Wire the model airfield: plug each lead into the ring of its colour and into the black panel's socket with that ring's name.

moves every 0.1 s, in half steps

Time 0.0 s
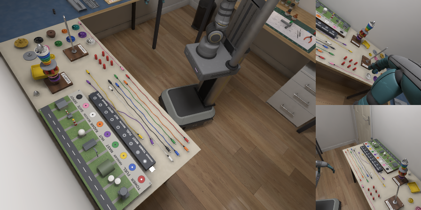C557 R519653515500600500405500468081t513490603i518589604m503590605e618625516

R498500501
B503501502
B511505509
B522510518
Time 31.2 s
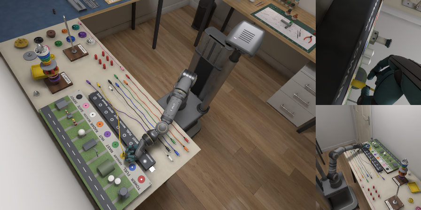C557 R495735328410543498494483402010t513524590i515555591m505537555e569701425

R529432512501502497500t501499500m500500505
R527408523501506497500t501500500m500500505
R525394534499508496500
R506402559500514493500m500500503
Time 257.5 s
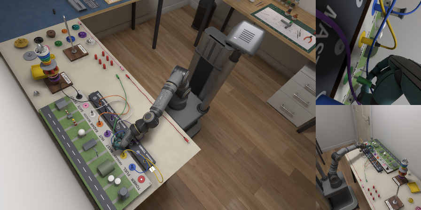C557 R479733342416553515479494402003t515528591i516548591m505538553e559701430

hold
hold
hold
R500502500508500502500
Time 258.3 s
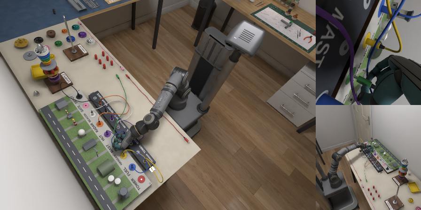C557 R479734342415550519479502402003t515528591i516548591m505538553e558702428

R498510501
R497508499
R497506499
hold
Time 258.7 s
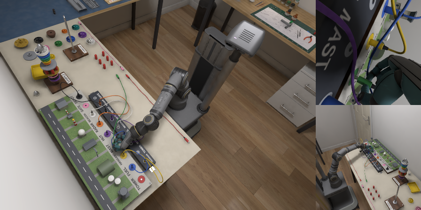C557 R479736342415550519479503402002t515528591i516548591m505538553e558702428

R500506500
Rt501506498i501495498
R503506501t501507497i501494497
R501506504i501493497
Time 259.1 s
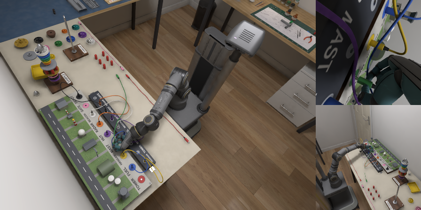C557 R479736341415550519479503402002t514528590i516548591m505538553e558702428

R499506506t501508496i501492496m500500499
R493506504t502509496i502491496
R491506501
R492506498502500499500
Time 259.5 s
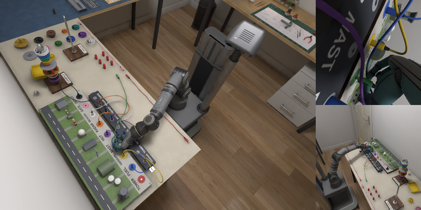C557 R479736342415549519479502402001t514529590i517548592m505538553e558702428

R495508496i500491495
R500508500
R502508503
R501506504
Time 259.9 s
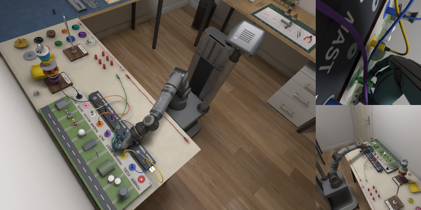C557 R479736341415550519479503402001t513529590i517548591m505538552e558702428

R497506502
hold
R495506503
hold
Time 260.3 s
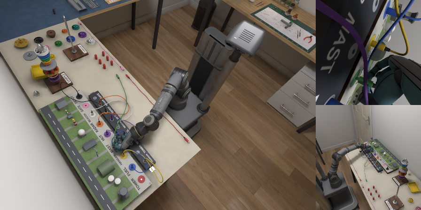C557 R479736341415550519479503402001t514529590i516548591m505538552e558702428

hold
hold
R496508505t502510495i501489494m500500501
R497510509t503518490i503482488
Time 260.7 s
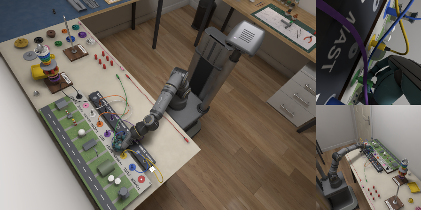C557 R479736342415550519480503402001t514529589i517548592m505538553e558702428

R497512507t505523484i504477482
R499514506
R496514501
R493516497m500500499
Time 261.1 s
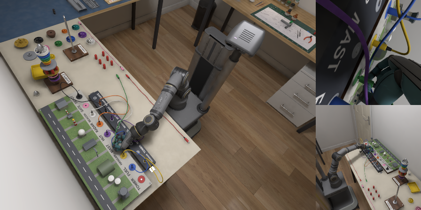C557 R479737342415550519479503402000t514531589i515548591m505538553e558702428

R493516500
R493518504
R496518508
R498518508
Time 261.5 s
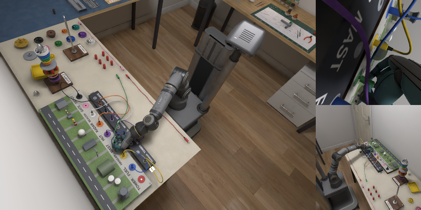C557 R479738342415550519480502402000t513531588i515549591m505538552e558702428

R499518506
R498520501
hold
R496522501
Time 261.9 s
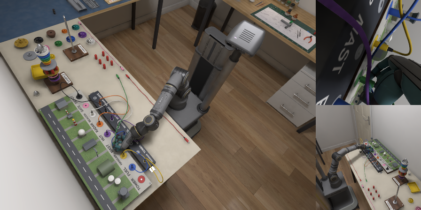C557 R479738342415550519480502402000t513531588i515549592m505538552e558702428

hold
hold
hold
hold
R495504503t505522486
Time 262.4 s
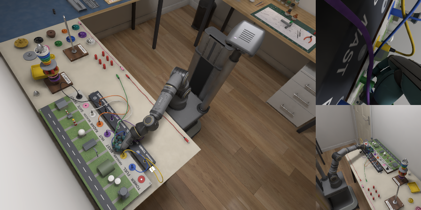C557 R479739342415550519480502402000t513531589i515548592m505538552e558702428

R497498502t504516491i504482488m500499502
R495496503t502503499i501496496m500498506
R497496502t501493503i499506500m500499506
R504494502t500491503i499507500m500499507
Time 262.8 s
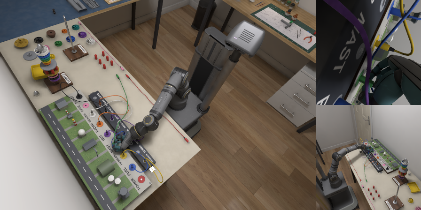C557 R479738342416550520479503402003t514528590i515552591m505536558e558702428

R513490498t500491502i499507500m500500502
R524484496t500496500m500500502
R532474493i500501500m500501502
R533454499500502500500t500501499
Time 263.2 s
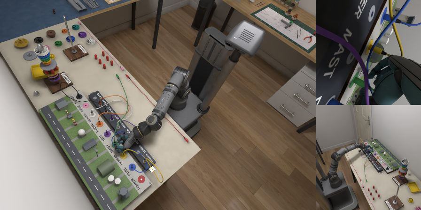C557 R483735342415550520479503402012t514522591i514557591m505536561e560701429

R532432505
R532410515499506498500i500499500
R531398525498508497500
R525402551497512495500
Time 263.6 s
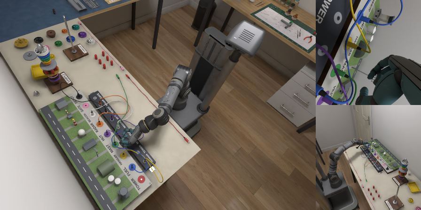C557 R489719344417551522476503403011t514523590i514556592m505537562e563700431

R515418579494518494500
R500448604494522494500t500501500
R488474619494526492500t501500500
R480490624494526492500t500502499i500497499
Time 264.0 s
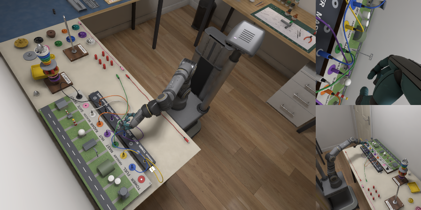C557 R489711363422555531464500407010t515523590i514556591m505537562e569696440

R478496628494526492500t500501500i500499500
R478498628494526492500t500503499i500497499
R478498628494528492500t500499500i500500501
R477498627494528492500t500500501
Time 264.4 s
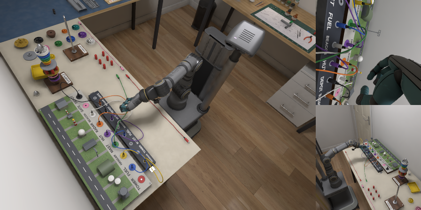C557 R486710386430560540449499414008t514525590i515554592m505537562e578695449

R477498627494528492500t500499500
R477498627494526492500
R478498628493526493500i500499499
R476500629492526491500t500501500
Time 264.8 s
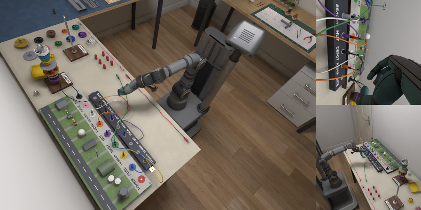C557 R483710408440564548436498423009t514524590i515554592m505537562e584695455

R477502627493526490500t500500501
R476514625494528492500t500501500
R477530619494528492500
R477552612494526492500t500501500
